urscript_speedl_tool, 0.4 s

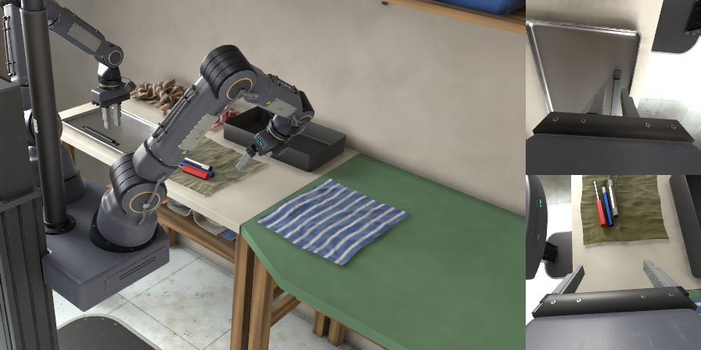R 32 799 1524, -42 84 35, 64 0 77, 110. L -413 852 1808, 0 100 0, -64 0 -77, 27. Base. Camera 919, 3 49 87, 100 -7 0

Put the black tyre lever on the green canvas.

speedl(in_tool([0.000, 0.000, 0.000, 0.00, 0.00, 0.00]), a=5) # right
rq_move(0) # right
speedl(in_tool([-0.115, 0.009, 0.065, 0.00, 0.00, 0.00]), a=5) # left
rq_move(193) # left
set_base([0.000, 0.000, 0.000])
